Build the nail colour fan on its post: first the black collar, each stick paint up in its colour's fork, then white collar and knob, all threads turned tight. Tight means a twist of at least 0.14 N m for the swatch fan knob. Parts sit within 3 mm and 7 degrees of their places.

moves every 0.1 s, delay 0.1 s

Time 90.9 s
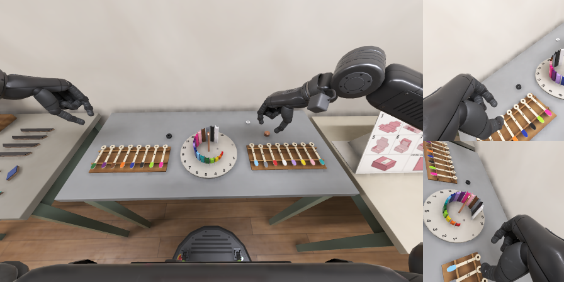C551 R549581332500600500429500570024t515519624i515574625m506544574r490540566l479539560e630549273 L416568326525597497477503403009t515470624i515436625m506456574r490460566l479461559e365554240 E500549

L550516510504518506500e507496535
L547514507504517507500e507494532
L544512504503516507500e508494531
L539510502503515507500e510493530
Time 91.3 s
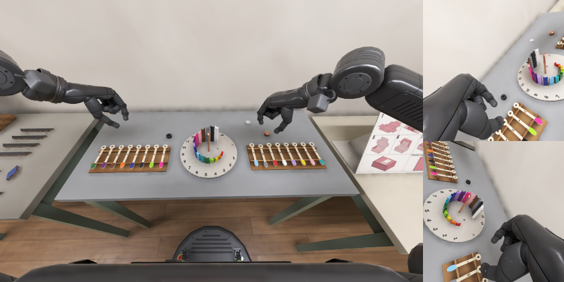C551 R549581332500600500429500570024t515519624i515574625m506544574r490540566l479539560e630550273 L435575330517598496453504412009t515470624i515436625m506456574r490460566l479461560e368555255 E500549

L534509500503514507500e511493528
L529507499503512507500e509493523
L524506498503510506500e508492518
L518504498503508505500e507492514
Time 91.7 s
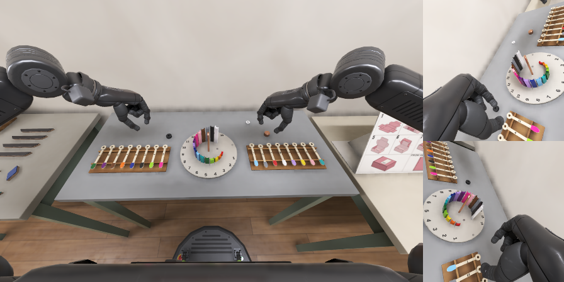C551 R549581332500600500429500570024t515519624i515574625m506544574r490540566l479539560e630550273 L449579331506600497436502423009t515470624i515436625m506456574r490460566l479461560e372552267 E500549

L513503498502506504500e505493510
L508503498501504503500e503497507
L505500499e502498504
Le501497501
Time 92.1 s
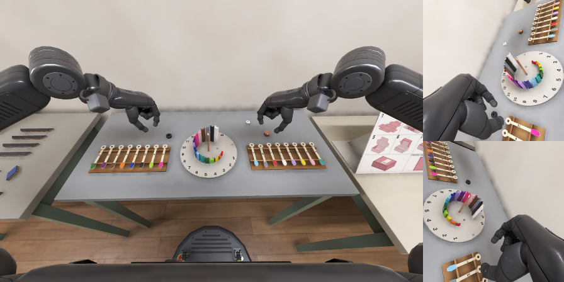C551 R549581332500600500429500570024t515519624i515574625m506544574r490540566l479539560e630550273 L454581330500600499430500428009t515470624i515436625m506456574r490460566l479461560e374550270 E500549

hold
hold
hold
hold
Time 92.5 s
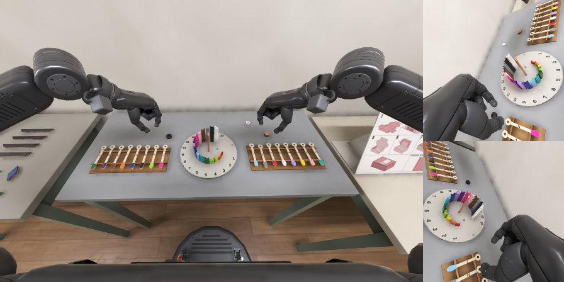C551 R549582332500600500429500570024t515519624i515574625m506544574r490540566l479539560e630550273 L454582331500600499430500429009t515470624i515436625m506456574r490460566l479461560e374550271 E500549

hold
L499499499
L498499499
hold
hold
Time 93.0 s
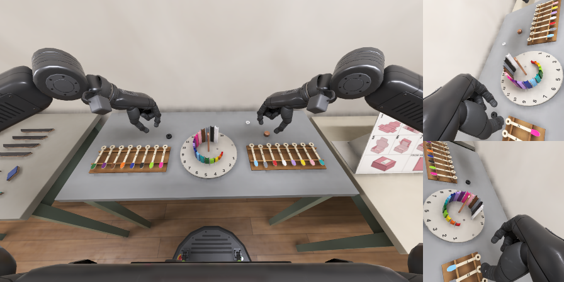C551 R549581332500600500429500570024t515519624i515574625m506544574r490540566l479539560e630550273 L454581330500600500430500428009t515470624i515436625m506456574r490460566l479461560e374550270 E500549

L500499500
hold
R499499500
R492501502 L494505498
R482504506 L485512497501501500500
R465508512499502501500 L470525494500509500500
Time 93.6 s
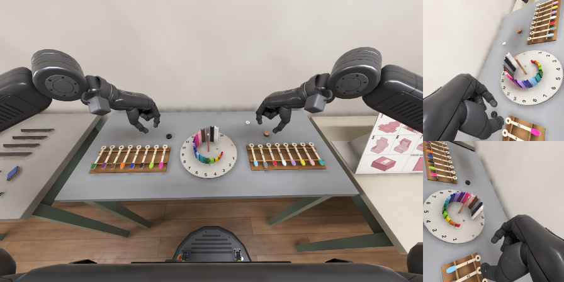C551 R547582332500600500429500570024t515519624i515574625m506544574r490540566l479539560e629550274 L452583330500600500430500429009t515470624i515436625m506456574r490460566l479461560e373550270 E500549

R449512519498506502500 L457536492500518500500
R438515523496511504500e459500550 L449543492500527500500
R433516525495515506500 L447546492500533500500
R433515526495518507500 L448545492500536500500
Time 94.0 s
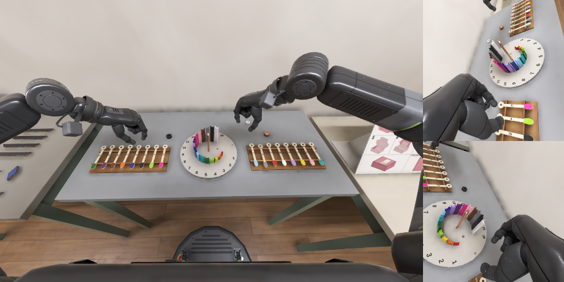C551 R528587340496600496436500577024t515519624i515574625m506544574r490540566l479539560e619551289 L436597328500600500414500448009t515470624i515436625m506456574r490460566l479461560e369554257 E500549

R434516525495519508500 L449545491501536500500
R435516525496519509500 L451545491501534500500
R435516525497519509500e441511531 L454545491501531500500
R436516524497519509500e439511526 L468537493501521501500
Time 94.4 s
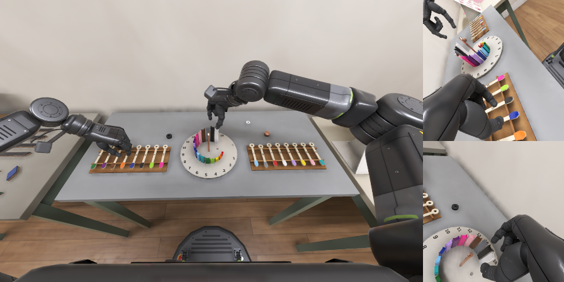C551 R501593349484598491456501590024t515519624i515574625m506544574r490540566l479539560e598554305 L417615324501600500400501492009t515470624i515436625m506456574r490460566l479461560e368558253 E500549

R435517524498519509500e437512521 L482528496500511501500
R436518524498519510500e437517515 L494515498
R437520524499519510500e435518510
R441528522499519510500e436522504
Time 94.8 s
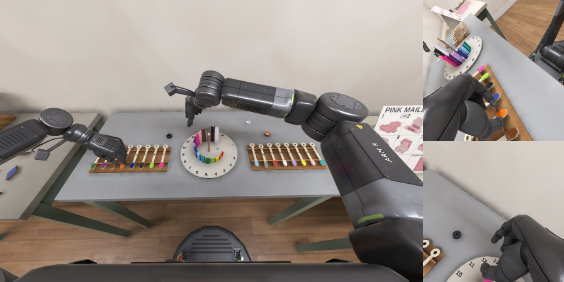C551 R476600359471595493479501598024t515519624i515574625m506544574r490540566l479539560e575558314 L410625323500600499400500506009t515470624i515436625m506456574r490460566l479461560e369561255 E500549

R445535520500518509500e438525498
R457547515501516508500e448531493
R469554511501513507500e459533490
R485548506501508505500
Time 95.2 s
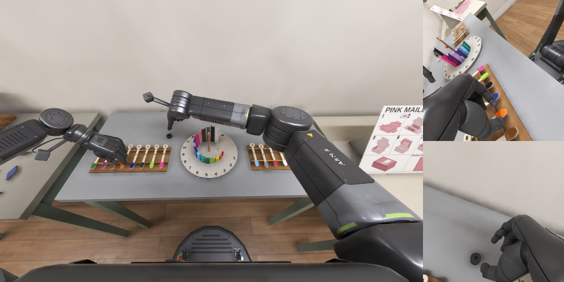C551 R455615366460592500501501600024t515519624i515574625m506544574r490540566l479539560e551567314 L410625323500600499400500506009t515470624i515436625m506456574r490460566l479461560e369561255 E500549

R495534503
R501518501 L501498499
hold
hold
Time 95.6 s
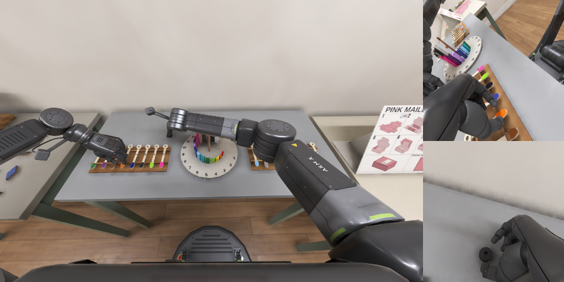C551 R452627367457590502506500600024t515519624i515574625m506544574r490540566l479539560e545576311 L410624323500600500400500506009t515470624i515436625m506456574r490460566l479461560e369561255 E500549

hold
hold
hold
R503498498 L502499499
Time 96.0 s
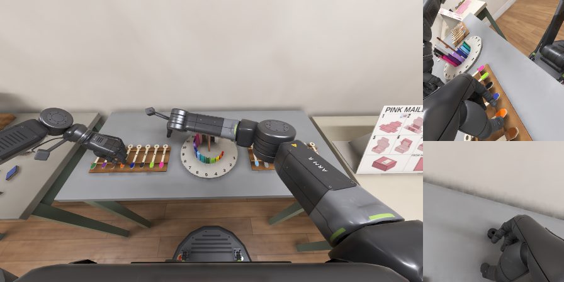C551 R452627367457590502506500600024t515519624i515574625m506544574r490540566l479539560e545576311 L410624323500600500400500506009t515470624i515436625m506456574r490460566l479461560e369561255 E500549

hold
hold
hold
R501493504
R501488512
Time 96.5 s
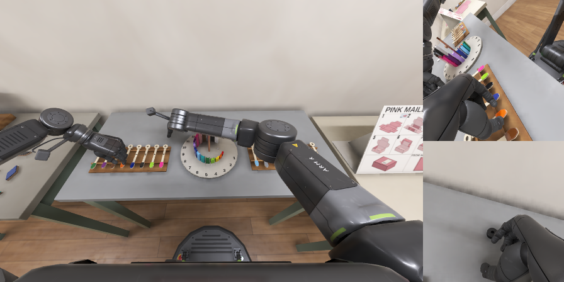C551 R452627367457590502506500600024t515519624i515574625m506544574r490540566l479539560e546576311 L410624323500600499400500506009t515470624i515436625m506456574r490460566l479461560e369561255 E500549

R502488529
R503493540
R504503535
R502509520
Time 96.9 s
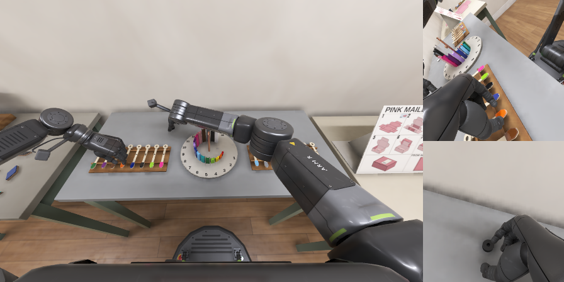C551 R453624377457590502506501600024t515519624i515574625m506544574r490540566l479539560e541574311 L410624323500600500400500506009t515470624i515436625m506456574r490460566l479461560e369561255 E500549

R502510506
hold
hold
R501499499
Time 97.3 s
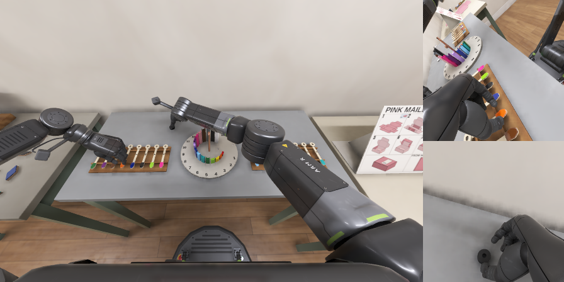C551 R453627382457590502506500600024t515519624i515574625m506544574r490540566l479539560e537575309 L410624323500600499400500506009t515470624i515436625m506456574r490460566l479461560e369561255 E500549

hold
hold
R496503499
R492509499
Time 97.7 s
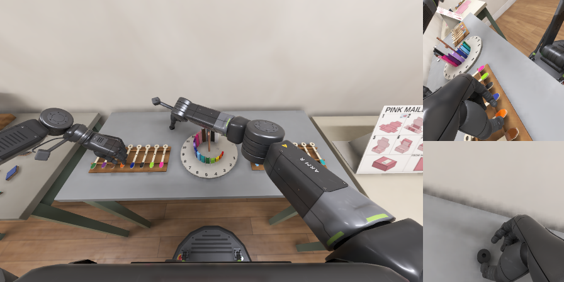C551 R453627382457590502506500600024t515519624i515574625m506544574r490540566l479539560e537575309 L410624323500600500400500506009t515470624i515436625m506456574r490460566l479461560e369561255 E500549

R492512499
R497512499
R501508499
R502505499 L502498499
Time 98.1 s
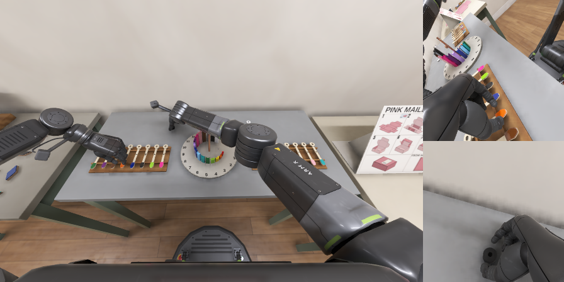C551 R450631382457590502506500600024t515519624i515574625m506544574r490540566l479539560e532576307 L410624323500600500400500506009t515470624i515436625m506456574r490460566l479461560e369561255 E500549

hold
hold
hold
hold
Rt499500500
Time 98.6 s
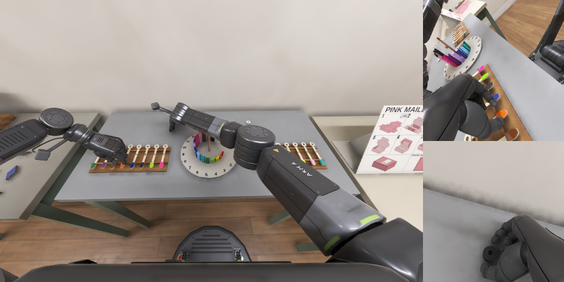C551 R451633382457590502506500600024t516519624i515574625m506544574r490540566l479539560e531577307 L410624323500600500400500506009t515470624i515436625m506456574r490460566l479461560e369561255 E500549

Rt499504500i499496500
hold
Ri500496500
Rt500504500i500496500
Rt500504500i500496500
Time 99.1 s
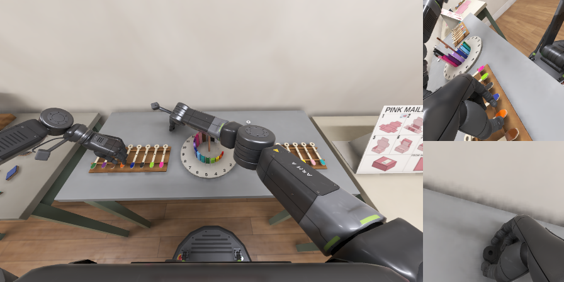C551 R450633382457590502506500600020t515522624i515571625m506543574r490540566l479539560e531577307 L410624323500600500400500506009t515470624i515436625m506456574r490460566l479461560e369561255 E500549

Ri500496500
Rt499504500i500496500
Rt499504500i500496500
Rt499504500i500496500
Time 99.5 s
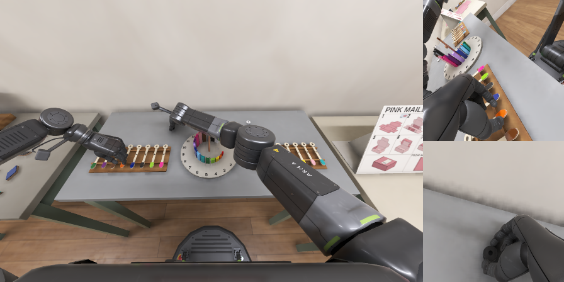C551 R451633382457590502506500600015t516525624i515567625m506544574r490540566l479539560e531577307 L410624323500600500400500506009t515470624i515436625m506456574r490460566l479461560e369561255 E500549

Rt499505500i500496500
Rt499501500i500499500
Rt500506499i501495499m500500499r500500499l500500499
Rt500510497i501491497m500500497r500500497l501500497
Rt500512497i501489497
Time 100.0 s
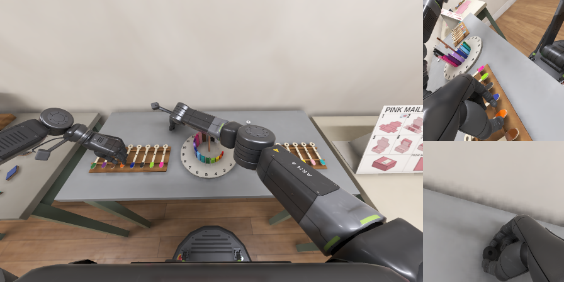C551 R451633382457590502506500600012t516527625i516564626m506544574r490540565l479539559e531577307 L410624323500600500400500506009t515470624i515436625m506456574r490460566l479461560e369561255 E500549

Rm500500497r500500497
Rt500513497i502489497m500500497r500500497l501500497
Rm500500497
Rm500500497r500500497
Rm500500497r500501497l500500498
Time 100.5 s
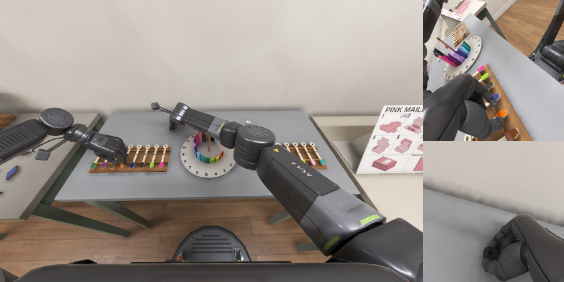C551 R451633382457590502506500600011t516527624i516563625m506544570r490540561l479539555e531577307 L410624323500600500400500506009t515470624i515436625m506456574r490460566l479461560e369561255 E500549

R501498499
R501490499m500500497r500501497l500501498
R502478499t500510497i501491497m500500497e505487506
R503457497501502500500t500507498i500494498r500501499
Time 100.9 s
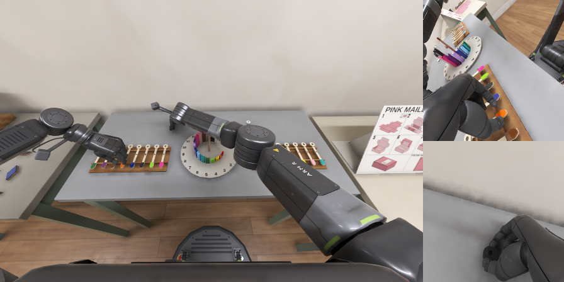C551 R451632382457590502506501600011t515528624i516564625m506544566r490541558l479539553e531577307 L410624323500600499400500506009t515470624i515436625m506456574r490460566l479461560e369561255 E500549

R506441495500504500500t501506499i500495499m500501499r499502500l500501500
R512431489500506500500t501505499m500500501r499501501l500501501
R520430483500508500500t501507499i501493499e530466513
R532438474500509500500t500508498i501491498m500500501e544464512
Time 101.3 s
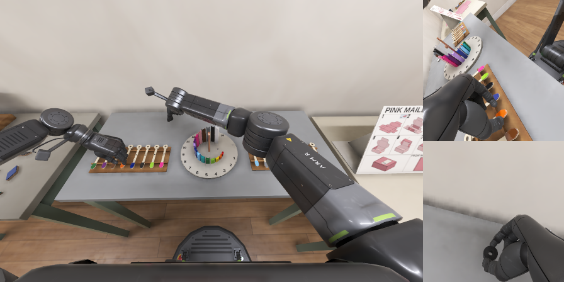C551 R453609380457590505512500599012t516528624i515565626m506544565r490542558l478541553e542564313 L410625323500600499400500506009t515470624i515436625m506456574r490460566l479461560e369561255 E500549

R542449465500509500500t500509498i501490497m500501500r500501499l500500499e549468510
R552467458499508500500t501510498i502489497m500501499e557480505
R558480453499508500500t501511497m500501498r500501498l500501498e559490500
R560492452499509500500t501512497i502488497e557497496
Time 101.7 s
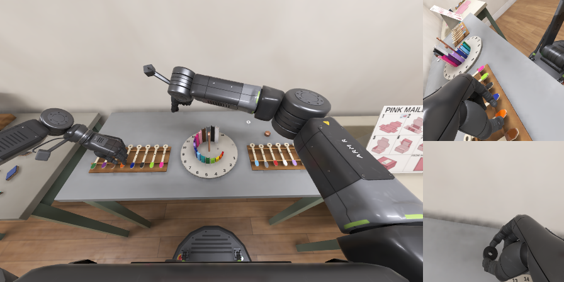C551 R467593369458590511523499597011t515528624i515564625m506545565r490543557l478541552e558556315 L410625323500600499400500506009t515470624i515436625m506456574r490460566l479461560e369561255 E500549

R560498451499509499500e553500493
R558502453499507499500e552502489
R553504457499506499500e547503487
R539509468e533506489
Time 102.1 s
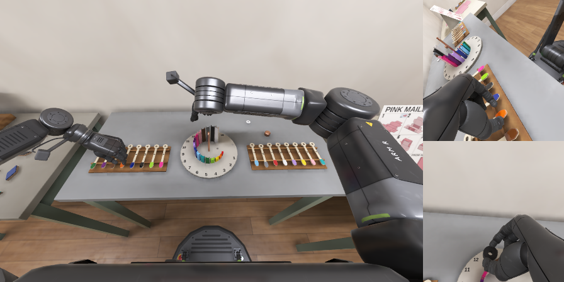C551 R492591350459590516534499594011t516528624i515564626m506545563r490543556l478542551e584556311 L410624323500600500400500506009t515470624i515436625m506456574r490460566l479461560e369561255 E500549

R523515481e519509493
R509514492e508508497
R503509498499500500500t501508498i501492497e502505499
Rt500505499i500495498m500500501l501499501e500502500
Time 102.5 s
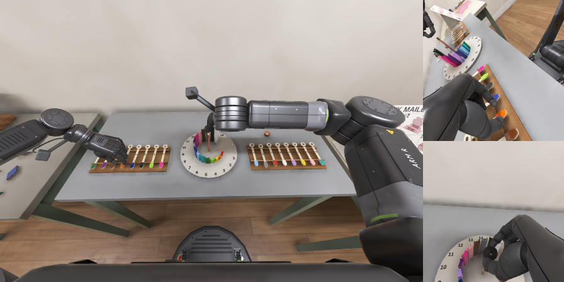C551 R500595343460590516537500593011t516528624i515564626m506545563r490543556l478542551e589558310 L410625323500600500400500506009t515470624i515436625m506456574r490460566l479461560e369561255 E500549

R501501499m500499502r500499502l501499502
Rm500499503
Ri501494499r500499502
hold
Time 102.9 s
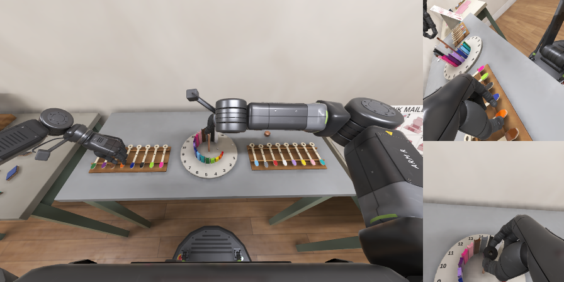C551 R500596343460590516537500593012t515528624i515565625m506544565r490542558l478541553e589559309 L410624323500600500400500506009t515470624i515436625m506456574r490460566l479461560e369561255 E500549

hold
hold
R501501499500500501500
R501504499499500502500
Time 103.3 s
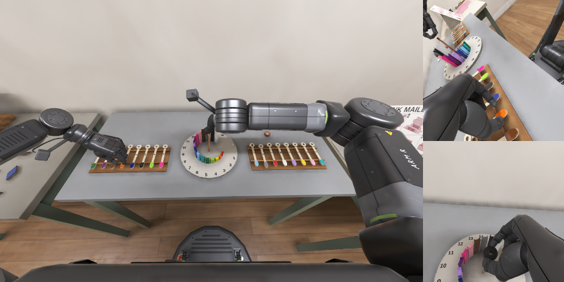C551 R500596343460590516537500593012t515528624i515565625m506544566r490542559l478541553e589559309 L410624323500600500400500506009t515470624i515436625m506456574r490460566l479461560e369561255 E500549

R502506499
R502506500
R501505499
R501505499
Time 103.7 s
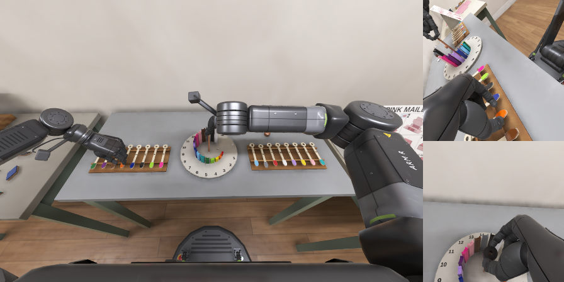C551 R500599343459590515537502593012t515528624i515565625m506544566r490542559l478541553e590560309 L410624323500600500400500506009t515470624i515436625m506456574r490460566l479461560e369561255 E500549

hold
hold
hold
R501513499
R501526499e501514498
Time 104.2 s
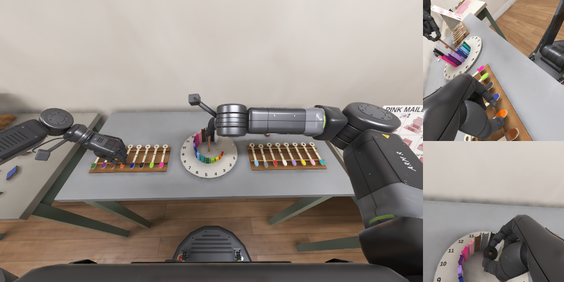C551 R500600343459590515537502593012t515528624i515565625m506544566r490542559l478541553e590561309 L410624323500600500400500506009t515470624i515436625m506456574r490460566l479461560e369561255 E500549

R501537499e501519497
R501535500e499518497
R501536499e499519497
R501536499e499520496
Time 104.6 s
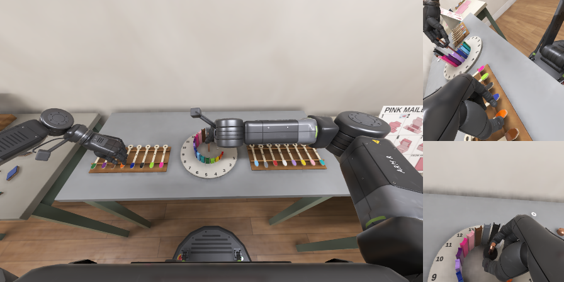C551 R500612343459590515537502593012t515527625i515564625m506544566r490542559l478541553e590568308 L410625323500600500400500506009t515470624i515436625m506456574r490460566l479461560e369561255 E500549

R501536499e498520496
R501534499e498518496
R501525499
R501513499
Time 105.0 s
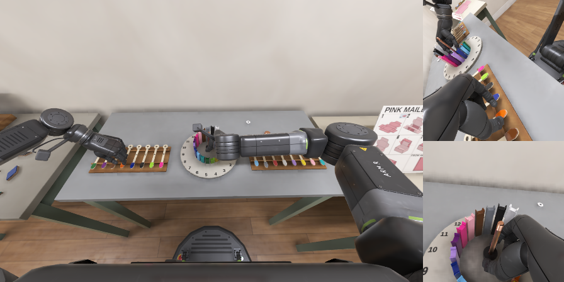C551 R500628343459590515537502593012t515527625i515564625m506544566r490542559l478541553e589576306 L410625323500600499400500506009t515470624i515436625m506456574r490460566l479461560e369561255 E500549

R501504499
hold
hold
Rt500503499i500497499
Rt500499500i500499500
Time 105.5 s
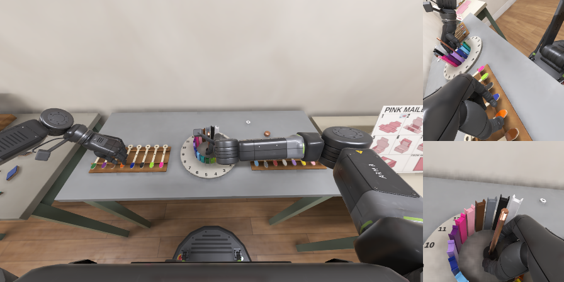C551 R500630343459590515537502593012t515527625i515564625m506544566r490542559l478541553e589577306 L410625323500600500400500506009t515470624i515436625m506456574r490460566l479461560e369561255 E500549

Ri500501500
Rt500499500i500502500
Rt500498500i500503500
Rt500497500i500503500
Rt500496500i500507500m500500502r500500502l500500502
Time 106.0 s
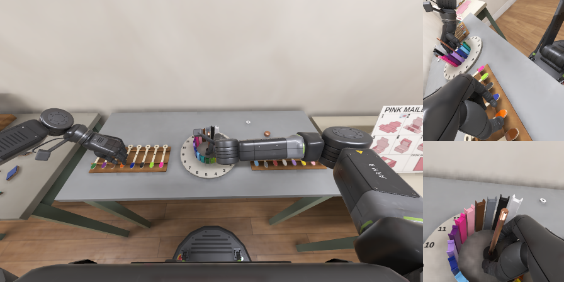C551 R500630343459590515537502593015t515525625i515566625m506544566r490542559l478541553e589577306 L410625323500600500400500506009t515470624i515436625m506456574r490460566l479461560e369561255 E500549

Ri500507500m500501504r500498503l500500503
Ri500506500m500500506r500497504l500500503
Rm500500505r500498504
Ri499502500m500499504r500500502l500500502
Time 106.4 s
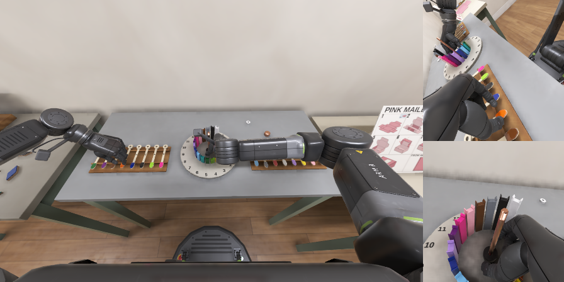C551 R500630343459590515537502593022t515522625i515573625m506544570r490540562l478541555e589577306 L410625323500600500400500506009t515470624i515436625m506456574r490460566l479461560e369561255 E500549

Ri499500500r500500502
R501495499501500500500r500500502
R501488499m500500501r500500502l500499501
R501473499502500500500t500501500i500498500r500501501
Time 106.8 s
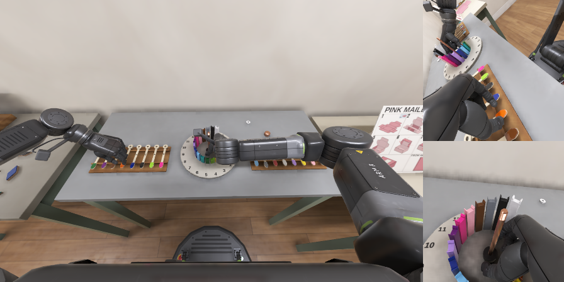C551 R500629343459590515537501593022t515521625i515574625m506543574r490539565l478541557e589577306 L410625323500600500400500506009t515470624i515436625m506456574r490460566l479461560e369561255 E500549

R500455499501500500500r500501501e502477506
R501443500i500498500l501500501e499467508
R501438500e500465507
R501447499l501500501e499471505
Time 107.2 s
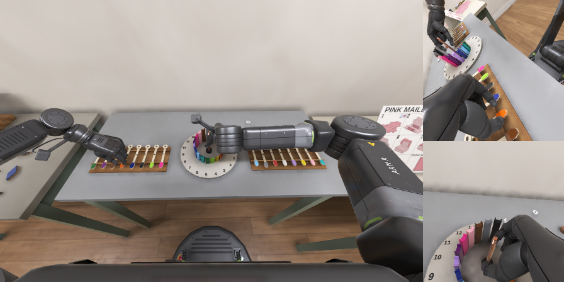C551 R500612343459590516537500593021t515522625i515573625m506543574r490540566l478540558e590569308 L410625323500600499400500506009t515470624i515436625m506456574r490460566l479461560e369561255 E500549

R501460499l500499501
R501478499i500499500
R501490499
hold
